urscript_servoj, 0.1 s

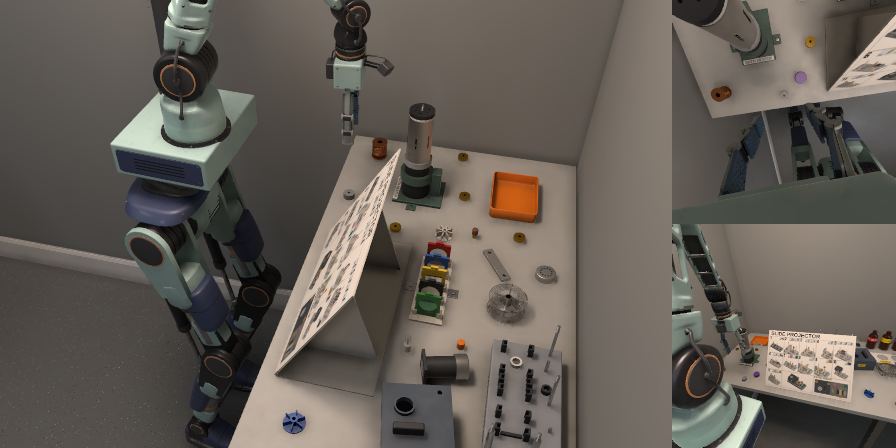R joints -8 12 24 132 -9 36 30, 326 173 208, 1 0 -100, 16 -99 0, 73. Torso joints 427. Base. Camera 697 -1123 1109, -22 71 -66, 95 30 0
servoj([-0.1368, 0.2119, 0.4249, 2.3089, -0.1513, 0.6323, 0.5183])
rq_move(121)
set_torso([0.427])
set_base([0.000, 0.000, 0.0000])

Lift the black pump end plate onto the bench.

servoj([-0.0947, 0.1411, 0.4563, 2.2019, -0.0834, 0.8116, 0.3651])
